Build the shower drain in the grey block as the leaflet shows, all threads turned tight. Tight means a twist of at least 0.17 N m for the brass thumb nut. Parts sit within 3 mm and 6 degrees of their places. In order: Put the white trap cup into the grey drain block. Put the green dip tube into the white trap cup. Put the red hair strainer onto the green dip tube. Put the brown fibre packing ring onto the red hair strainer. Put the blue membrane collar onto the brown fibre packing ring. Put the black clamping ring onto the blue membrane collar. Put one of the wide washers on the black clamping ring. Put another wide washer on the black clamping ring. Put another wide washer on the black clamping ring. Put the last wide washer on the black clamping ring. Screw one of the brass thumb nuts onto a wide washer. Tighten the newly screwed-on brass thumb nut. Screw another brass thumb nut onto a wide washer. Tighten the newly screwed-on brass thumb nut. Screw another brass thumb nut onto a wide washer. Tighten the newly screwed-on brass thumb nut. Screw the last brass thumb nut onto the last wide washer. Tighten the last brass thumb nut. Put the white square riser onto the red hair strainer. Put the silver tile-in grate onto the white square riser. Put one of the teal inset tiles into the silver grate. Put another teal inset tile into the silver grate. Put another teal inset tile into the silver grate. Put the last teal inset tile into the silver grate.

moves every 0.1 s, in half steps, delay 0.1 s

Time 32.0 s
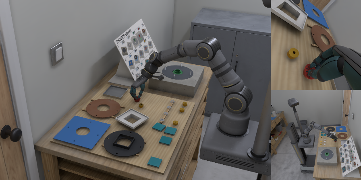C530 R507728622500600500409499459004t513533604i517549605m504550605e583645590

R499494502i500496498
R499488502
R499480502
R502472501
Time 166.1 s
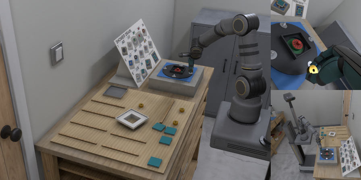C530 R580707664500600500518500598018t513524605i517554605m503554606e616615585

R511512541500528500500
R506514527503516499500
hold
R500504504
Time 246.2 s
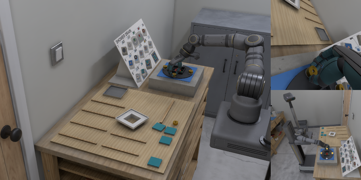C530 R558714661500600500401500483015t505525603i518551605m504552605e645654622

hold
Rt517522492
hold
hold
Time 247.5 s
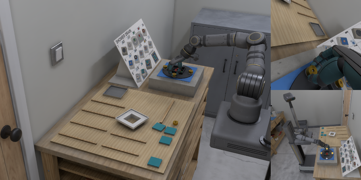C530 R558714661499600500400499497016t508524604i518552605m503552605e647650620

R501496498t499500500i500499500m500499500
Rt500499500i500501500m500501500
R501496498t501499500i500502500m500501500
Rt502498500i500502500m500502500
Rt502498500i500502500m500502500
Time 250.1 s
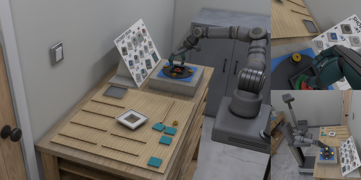C530 R562706672500600500400500498033t512517604i518561605m504562605e651647630

B501469499
B501486500
hold
hold
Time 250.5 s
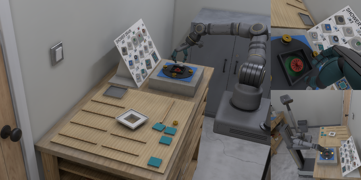C530 R567706686499600500400499499033t512517604i518561605m504562605e656646643

hold
hold
hold
hold
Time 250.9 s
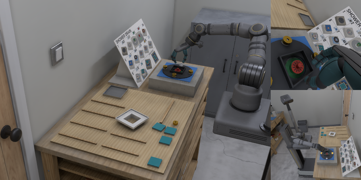C530 R567706685499600500400499499033t512517604i518561605m504562605e655647643

R498490495
R498482484500498500500
R493482456500492500500
R488492426500484500500
R482506397500476500500
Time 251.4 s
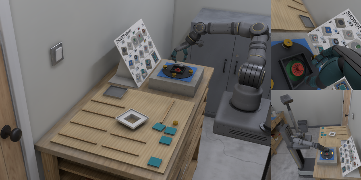C530 R567703682499600500400499497033t512517604i518561605m504562605e656645641

R481516379500468500500
R479522370498462499500
R478524365498460499500e504502500
R478524365498458499500e498506506
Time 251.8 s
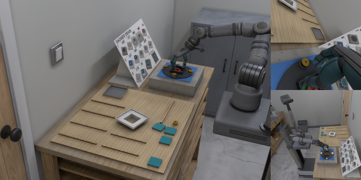C530 R564705663499600500402499480033t512517604i518561605m504562605e659642639

R480524366500456500500e492508510
R480524368500454500500
R479524370500452500500
R481524370498452499500
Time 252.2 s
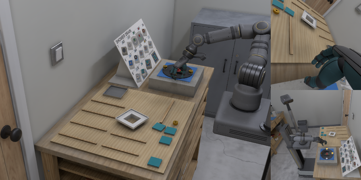C530 R561710640500600500410500456033t512517604i518561605m504562605e657643640

R481524370498454499500
R479526370498454499500
R480526368498454499500
R480526368498454499500
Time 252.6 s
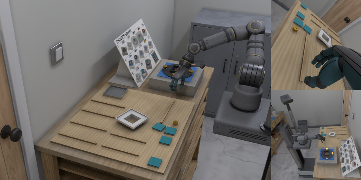C530 R558714617500600500426500432033t512517604i518561605m504562605e649643643

R480524366500456500500
R478524365499458502500
R480526366499462502500e393508496
R481528375500468500500
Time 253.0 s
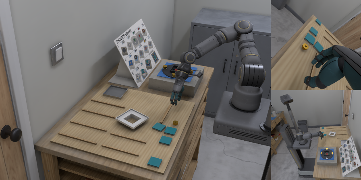C530 R554718594500600500447500415033t512517604i518561605m504562605e633644645

R484530389500474500500
R488530419500482500500
R492528451
R496518479497496501500
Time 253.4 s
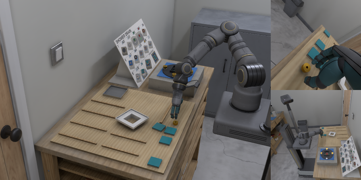C530 R552724574501600501462501407033t512517604i518561605m504562605e616644642

hold
hold
hold
R499510502
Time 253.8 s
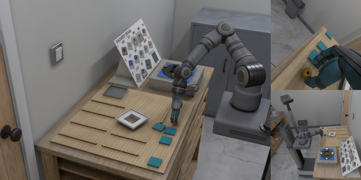C530 R551726571500600499464500407033t512517604i518561605m504562605e613645641

R501518503
R502526501
R502524501
R500518500
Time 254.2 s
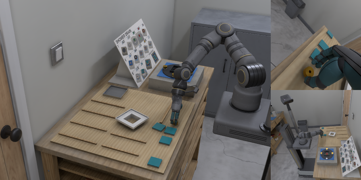C530 R551729571500600499464500407033t512517604i518561605m504562605e612646641

hold
hold
hold
Rt500502500i500497500m500498500
Rt500505500i500495500m500496500
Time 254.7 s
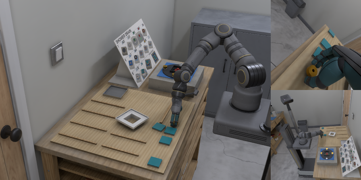C530 R551731571500600499464499407033t512517604i518561605m504562605e611647641

Ri500495500
Rt500504500i500495500m500496500
Rt500503500i500495500m500496500
Rt500503500i500494500m500496500
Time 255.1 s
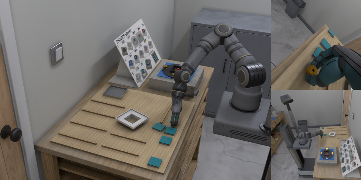C530 R551731571500600499464499407023t513521604i518555606m504557605e611647641

Rt500499500i499499499m500496500
Ri499500499m500496500
Rm500496500
Rt500501500m500500501
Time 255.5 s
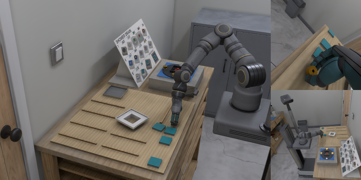C530 R551731571500600499464499407021t512520604i518554605m504553605e611647641

Rt501506499i500497500m500500499
Rt501511498i500494499m500499499
Rt501513497i500492498m500497498
hold
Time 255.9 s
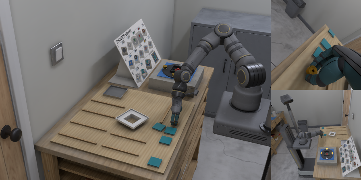C530 R551731571500600499464499407019t513522604i518553605m503553605e611647641

Rt500510498m500496499
Rt500507498i500495498
hold
hold
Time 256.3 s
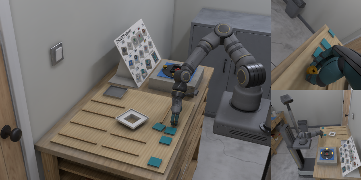C530 R551731571500600499464499407018t512522604i518552605m503553605e611647641

R499494502t501509498
R499488502
R499480502
R501472503
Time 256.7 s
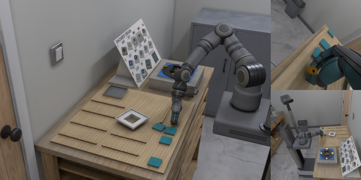C530 R551730571500600499464499407018t512522604i518552605m503553605e611647641

R502460505501502498500
R503448514500506500500
R507444544500516500500
R513446577500524500500
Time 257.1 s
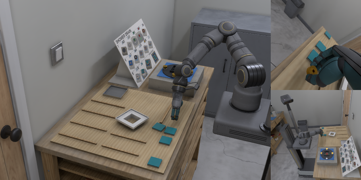C530 R552723573500600500462500408018t512522604i518552605m503553605e615644641

R520458608500534500500
R522470624500538500500i499494499
R523478631500544500500t501511498e612500501
R523482631501546498500t502512497i499493498m500495498
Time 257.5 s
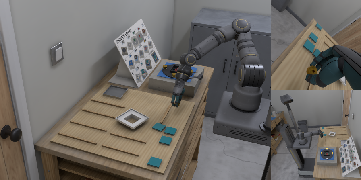C530 R555716591500600500444499417018t512522604i518552605m503553605e632641643

R523484627501546498500
R521484621501546498500
R520486617500546500500t501512497
R519486614500546500500
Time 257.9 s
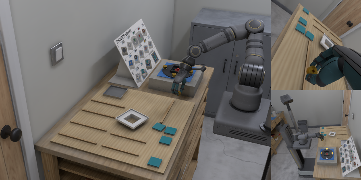C530 R558713613500600499424500436017t513523604i517552605m503552605e648641642

R518486612500546500500
R518486612501548498500
R519486610501548498500
R519486610500546500500
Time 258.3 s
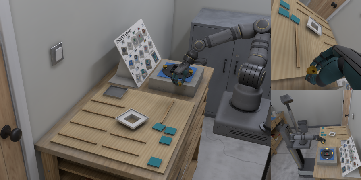C530 R561711632500600499409500460017t513523604i517552605m503552605e657639637

R518484612502546501500
R519484614502546501500
R519484616503546499500e504490491
R520486617500546500500e498492495
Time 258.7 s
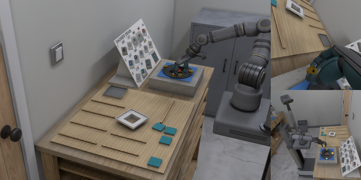C530 R565708652500600499401500486017t513523604i517552605m503552605e660637634

R521484621500546500500e492494499
R522484629500546500500t500511497e484494502
R522484633501546498500e478500510
R522488633501544498500
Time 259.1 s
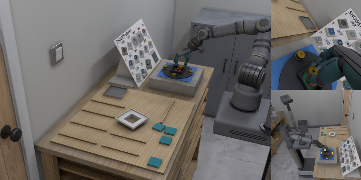C530 R568705673500600499401500514017t513523604i517552605m503552605e659636634

R520498619503536499500
R517512600502528501500
R511524567502518501500
R504532536502512501500
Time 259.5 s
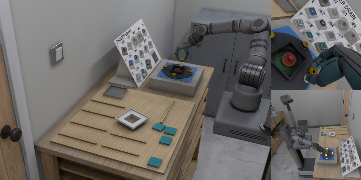C530 R572706693500600499406500534017t512523604i517551605m503553605e655638637

R501524513
hold
R500504500
hold
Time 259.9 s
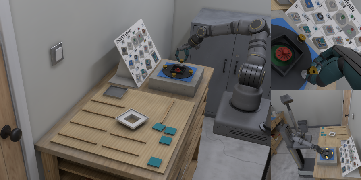C530 R572709696499600500407499538017t512523604i517551605m503553605e654640639

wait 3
R496500498
R494504498
R494506498
R496508500
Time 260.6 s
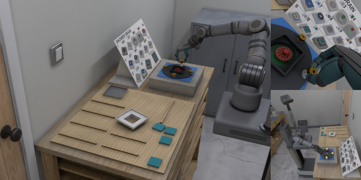C530 R572710696499600500407499538017t512523604i517551605m503553605e653640639

R497508501
R500510500
R498512499
R498512499
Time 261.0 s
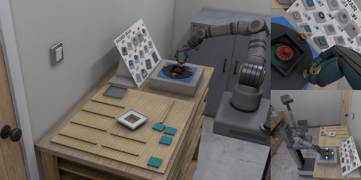C530 R572711696499600500407500538017t512523604i517551605m503553605e653641640

Rt499511497m501495498
hold
hold
R502500501t500506499i500497499m500497499
R503498499t501500500i500499500m499500500
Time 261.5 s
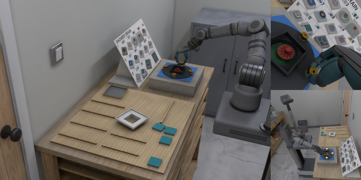C530 R571713696499600500407499538017t512523604i517551605m504552605e653641640

R502498496t500499500i500501500m500501500
R498498490t500498500i500501500m500501500
R495498481t500497500i500502500m500502500
R499500471t500497500i500502500m500502500
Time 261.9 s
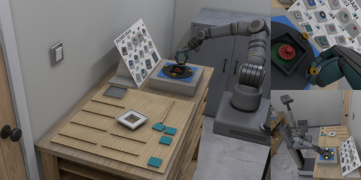C530 R572713695499600500407499538021t513521604i518553605m503555606e653640640

R515500463t500492500i500510500m500509499
R534500465t500489500i500514500m501514498
R540498493t500492500m501514498
R537500526
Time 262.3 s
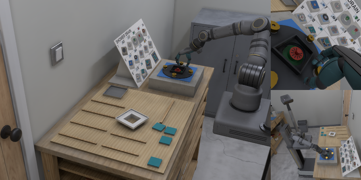C530 R575713689499600500407499538042t512512604i518564605m503570605e656637636

R531500554
R526500567m499495500
R500500561m499491500
R472500540i497491500m499492500
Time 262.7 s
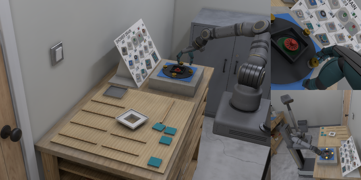C530 R578712697499600500407499537054t512510604i520577605m504575604e658641638

R447500482i498491500m499495501e468492508
R447500435i499498500e480468485
R485500422
R526498444i500501500
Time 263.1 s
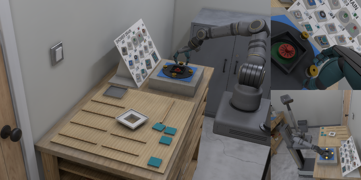C530 R572713694500600500407500538046t512510604i517567605m503569605e654641640

R543500490
R540500530
R532500557
R529502571m498494499
